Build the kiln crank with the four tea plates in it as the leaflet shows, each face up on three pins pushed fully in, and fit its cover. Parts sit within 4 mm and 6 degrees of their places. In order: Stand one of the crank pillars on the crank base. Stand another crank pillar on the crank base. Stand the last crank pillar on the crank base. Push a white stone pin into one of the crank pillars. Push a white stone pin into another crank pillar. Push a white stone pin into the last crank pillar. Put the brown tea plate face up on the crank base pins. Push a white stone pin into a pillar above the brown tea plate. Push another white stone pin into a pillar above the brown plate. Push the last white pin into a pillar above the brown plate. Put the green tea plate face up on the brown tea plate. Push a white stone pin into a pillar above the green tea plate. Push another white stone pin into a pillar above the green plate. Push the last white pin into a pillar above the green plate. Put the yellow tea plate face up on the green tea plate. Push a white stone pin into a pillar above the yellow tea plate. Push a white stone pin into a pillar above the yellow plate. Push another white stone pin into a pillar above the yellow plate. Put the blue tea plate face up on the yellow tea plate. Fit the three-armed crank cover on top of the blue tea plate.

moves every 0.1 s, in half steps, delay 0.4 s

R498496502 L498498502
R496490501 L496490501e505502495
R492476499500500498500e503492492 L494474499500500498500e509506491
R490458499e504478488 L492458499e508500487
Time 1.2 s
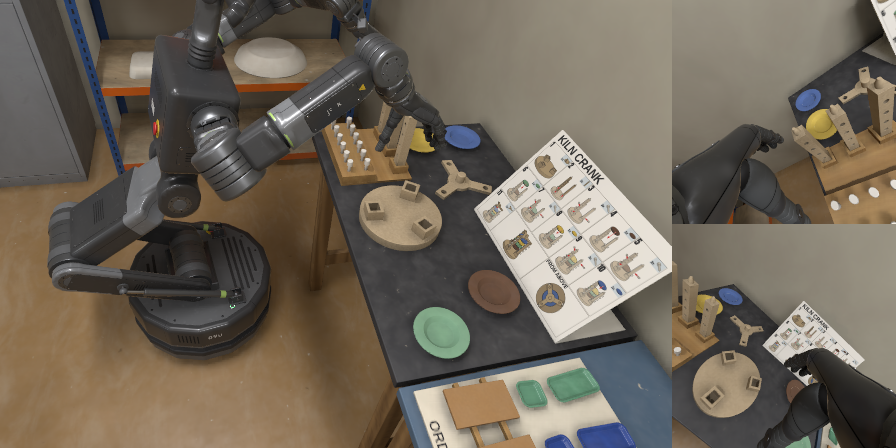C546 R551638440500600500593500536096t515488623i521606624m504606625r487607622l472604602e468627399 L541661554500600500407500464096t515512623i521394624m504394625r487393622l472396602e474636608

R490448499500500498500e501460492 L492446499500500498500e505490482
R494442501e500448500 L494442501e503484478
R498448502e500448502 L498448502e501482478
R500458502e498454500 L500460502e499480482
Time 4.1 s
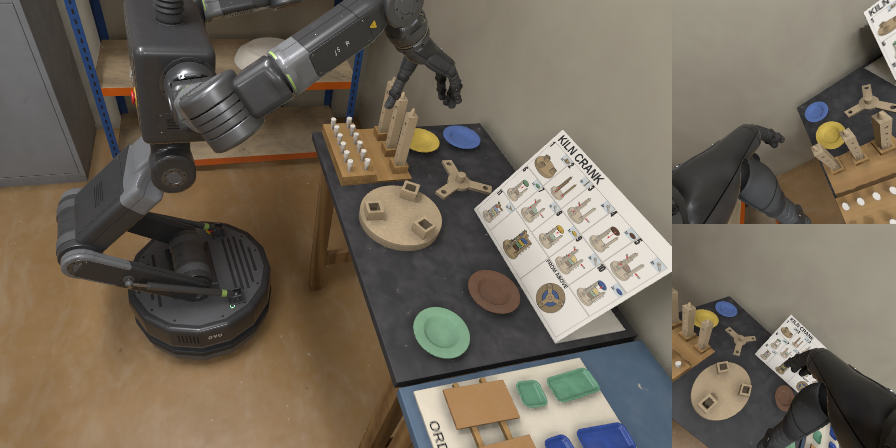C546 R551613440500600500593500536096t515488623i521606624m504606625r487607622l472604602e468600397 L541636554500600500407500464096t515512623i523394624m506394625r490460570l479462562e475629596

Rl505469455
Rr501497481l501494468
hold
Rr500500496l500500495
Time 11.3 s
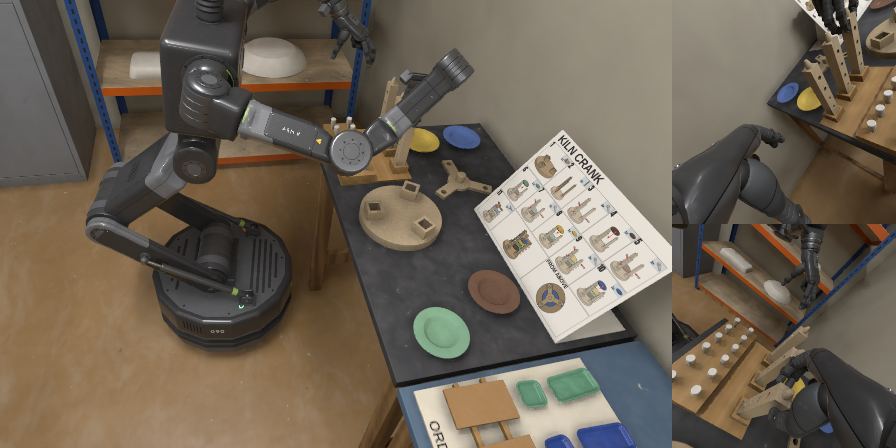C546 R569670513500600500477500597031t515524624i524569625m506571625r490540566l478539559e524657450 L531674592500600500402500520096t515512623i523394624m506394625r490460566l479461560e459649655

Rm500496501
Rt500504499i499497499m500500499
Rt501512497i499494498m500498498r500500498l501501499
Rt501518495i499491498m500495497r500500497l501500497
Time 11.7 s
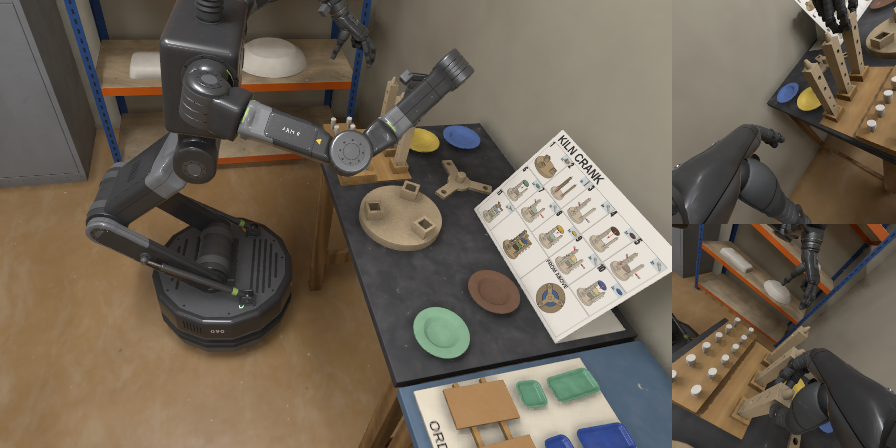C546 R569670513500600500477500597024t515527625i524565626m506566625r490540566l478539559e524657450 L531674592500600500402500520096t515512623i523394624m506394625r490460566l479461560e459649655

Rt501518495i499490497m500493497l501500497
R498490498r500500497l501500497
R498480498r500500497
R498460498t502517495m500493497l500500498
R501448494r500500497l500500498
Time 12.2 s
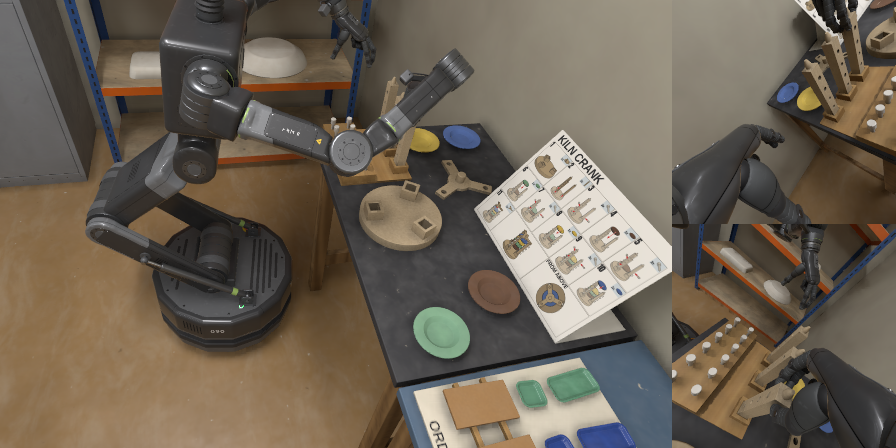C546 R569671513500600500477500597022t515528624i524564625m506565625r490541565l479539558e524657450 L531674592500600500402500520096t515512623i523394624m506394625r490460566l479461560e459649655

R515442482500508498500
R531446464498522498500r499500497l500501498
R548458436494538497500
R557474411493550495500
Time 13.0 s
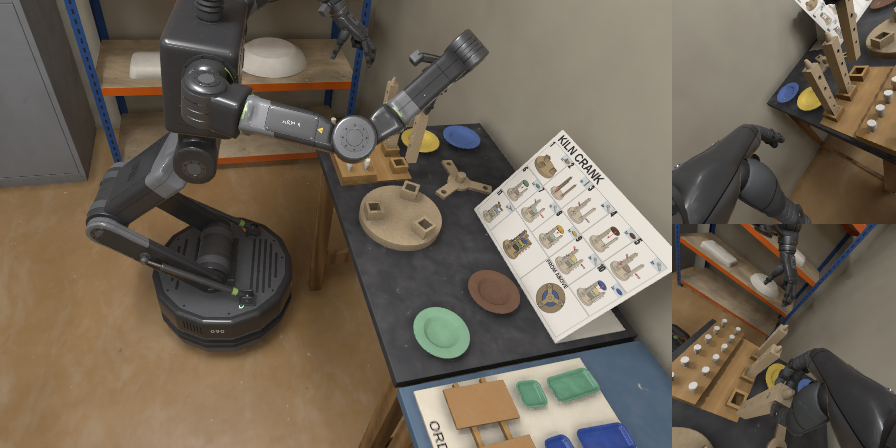C546 R576656505501600498492502600021t515528624i524564625m507565625r490540558l479540552e525647449 L531674592500600500402500520096t515512623i523394624m506394625r490460566l479461560e459649655

R481490378491564495500
R471498393493554495500
R471506423494538497500m499493498r500501499 L498498500
R477512452494524499500
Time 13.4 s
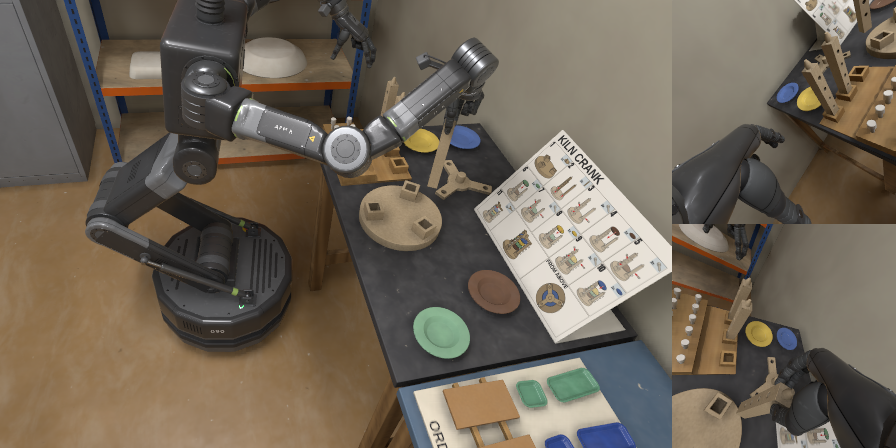C546 R586654479501599489541509591021t515528624i524564625m507565624r490541557l478541552e520645433 L531674592500600500402500520096t515512623i523394624m506394625r490460566l479461560e459650655

R487512478496512499500
R493510493
hold
hold
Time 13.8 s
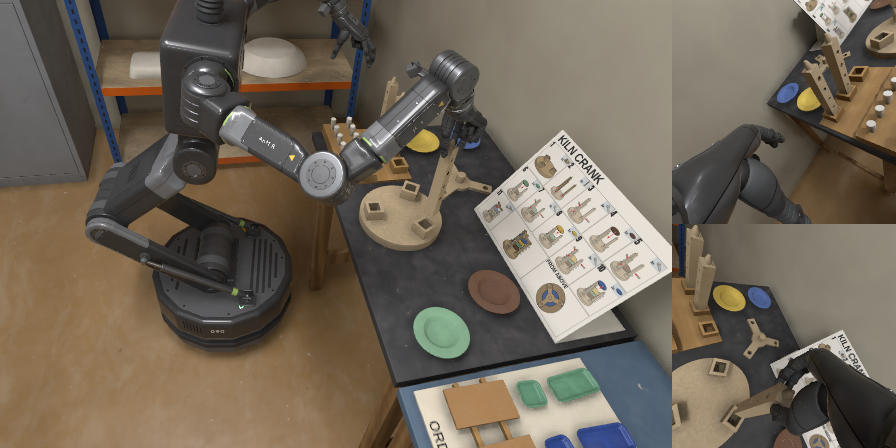C546 R581654456499599484574512566021t515528624i524564625m507565625r490542556l478542551e510648416 L531674592500600500402500520096t515512623i523394624m506394625r490460566l479461560e459650655

R498496502
hold
hold
hold
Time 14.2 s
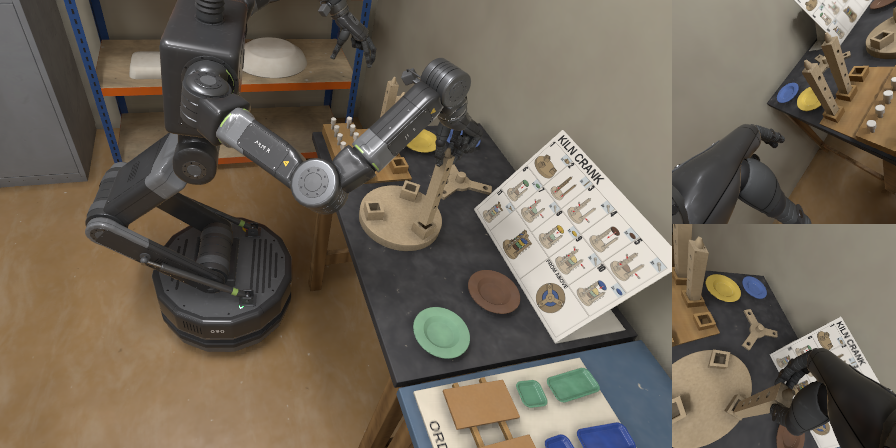C546 R579656453498598482578512562021t515528624i524564625m506565625r490542556l478542551e508650413 L531674592500600500402500520096t515512623i523394624m506394625r490460566l479461560e459650655

hold
R498496502
hold
hold
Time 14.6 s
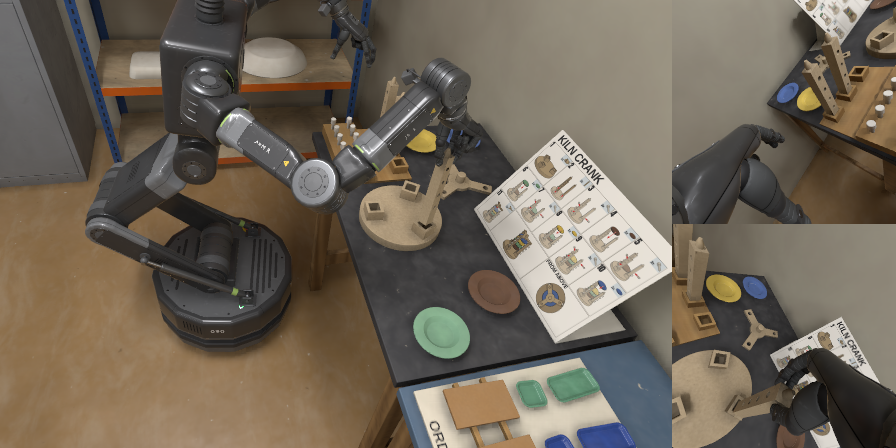C546 R579656453498598482577513562021t515528624i524564625m506565625r490542556l478542551e508650413 L531674592500600500402500520096t515512623i523394624m506394625r490460566l479461560e459650655

hold
R498498502496502497500
R498500502494504497500
R498504502496502497500
R497506504
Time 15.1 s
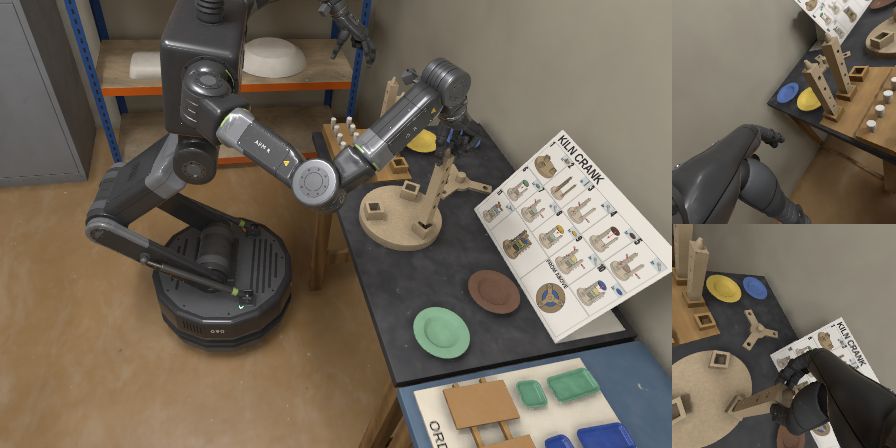C546 R579656453498598482577513562021t515528624i524564625m506565625r490542556l478542551e508650414 L531674592500600500402500520096t515512623i523394624m506394625r490460566l479461560e459650655

R499506506
R499504506
R499504508
R497504508
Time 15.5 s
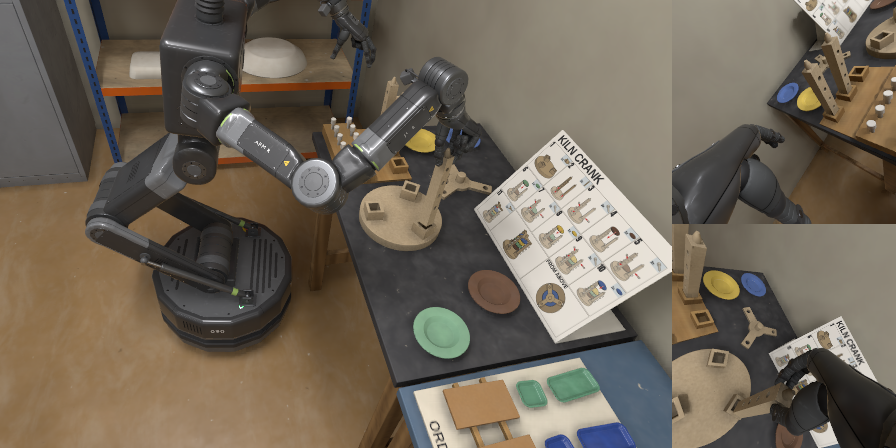C546 R579657453499598480578513561021t515528624i524564625m506565625r490542556l478542551e508650413 L531674592500600500402500520096t515512623i523394624m506394625r490460566l479461560e459650655

R496504499502500500500
R496504487508500499500
R497504475514500498500
R496506469516500498500
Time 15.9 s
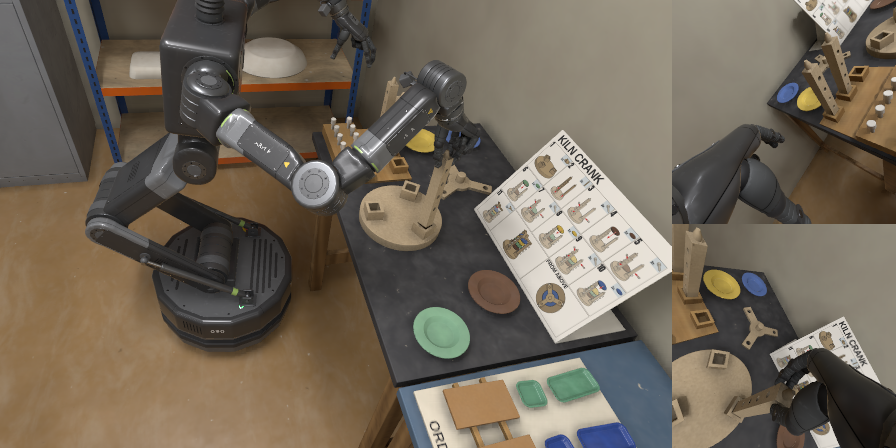C546 R579659455500598480578513561021t515528624i524564625m506565625r490542556l478542551e508651414 L531674592500600500402500520096t515512623i523394624m506394625r490460566l479461560e459650655

R494510469516500498500
R494512475514500498500
R497514481510500499500
R497514490
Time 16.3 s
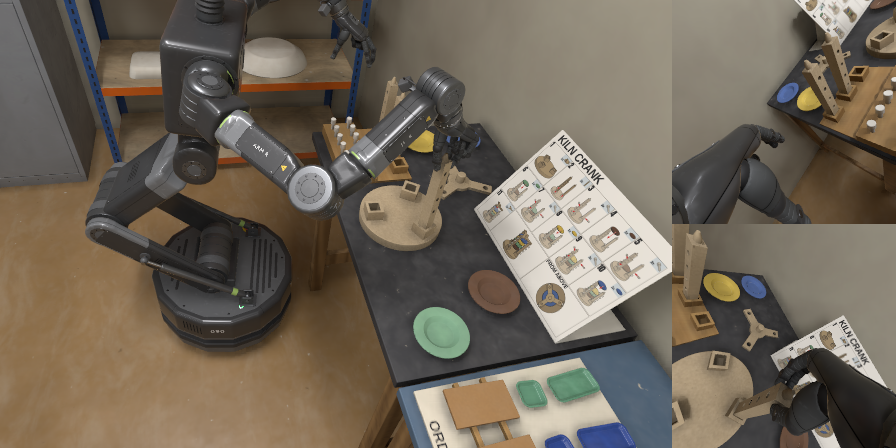C546 R579661453500599485578509561021t515528624i524564625m506565625r490542556l478542551e506653411 L531674592500600500402500520096t515512623i523394624m506394625r490460566l479461560e459650655

R497510495502500500500
R498506500
hold
hold
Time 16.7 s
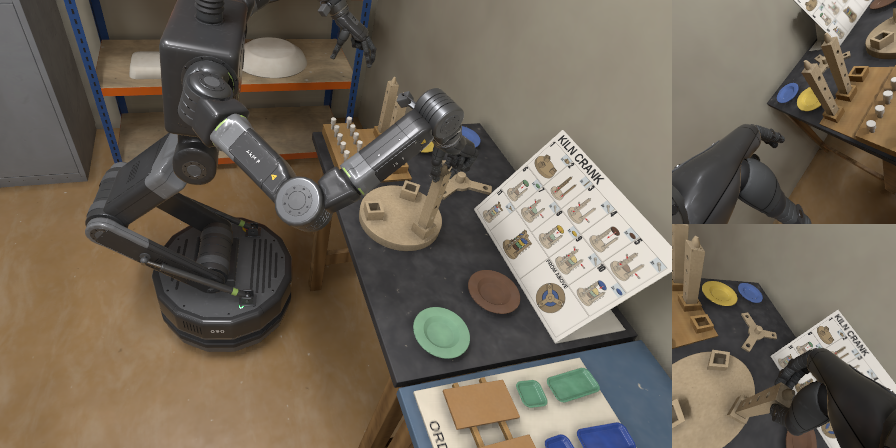C546 R578664448501600496579502562021t515528624i524564625m506565625r490542556l478542551e501657407 L531674592500600500402500520096t515512623i523394624m506394625r490460566l479461560e459650655

R498500500t502513497i499493498m500495498
R498502500t501504499i500497499m500498499
Rt500499500i500501500m500501500
R498500500t500499500
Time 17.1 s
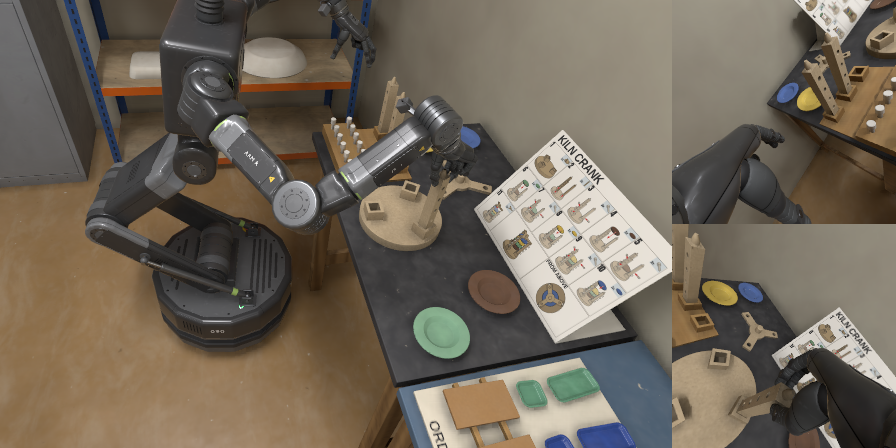C546 R579666447501600497579501562021t515528624i524564625m506565625r490542556l478542551e500658406 L531674592500600500402500520096t515512623i523394624m506394625r490460566l479461560e459650655

R498492500t500499500i500502500m500502500
R498478500t500498500i500503500m500503500
R497456504t500495500i500507500m500506500r500499502l500499501
R495438509500502498500t500494500i500507500m500506500r500497503
R492434529500504498500t500496500r500498506l501498505
R488438553500508500500i499502500m500502500l501499503
R484454585502512502500r500500503l501499506
